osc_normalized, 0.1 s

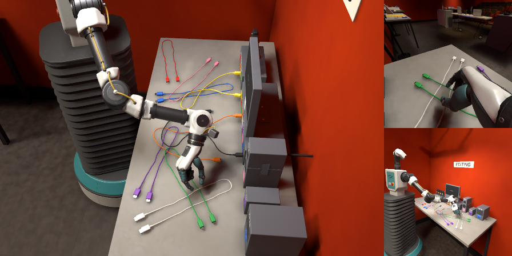R 248 -761 57, 17 -54 -82, -96 -29 -1, 15, tips 15 26 124, 15 68 125, 6 44 74, -10 40 66, -22 39 59. Base. Camera 40 -1420 1089, 19 65 -73, 96 -28 0

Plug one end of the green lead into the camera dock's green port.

[0.000, 0.000, 0.000, 0.000, 0.000, 0.000, 0.71, 0.000, 0.000, 0.000, 0.000, 0.000, 0.000, 0.000, 0.000, 0.000, 0.000, 0.000, 0.000, 0.000, 0.000, 0.000, -0.010, -0.099, -0.001]
